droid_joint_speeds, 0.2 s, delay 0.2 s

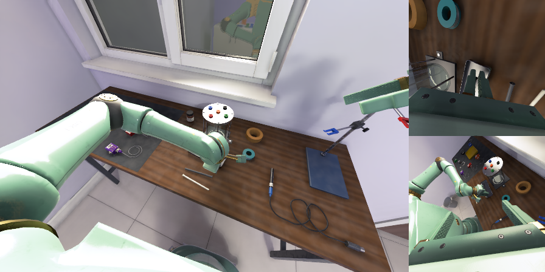R joints 77 50 -27 105 -102 116 -39, 468 -192 1135, 1 77 -64, 86 -33 -38, 110. L joints 87 25 -104 113 71 -90 -157, 479 52 788, 41 -7 -91, -89 18 -41, 8. Torso joints 253. Camera 178 22 1284, 63 19 -75, 29 -96 0

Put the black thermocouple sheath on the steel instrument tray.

[0.00, 0.00, 0.00, 0.00, 0.00, 0.00, 0.00, 0.00, 0.00, 0.00, 0.00, -0.01, 0.01, 0.00, -0.01, 0.96, 0.000]
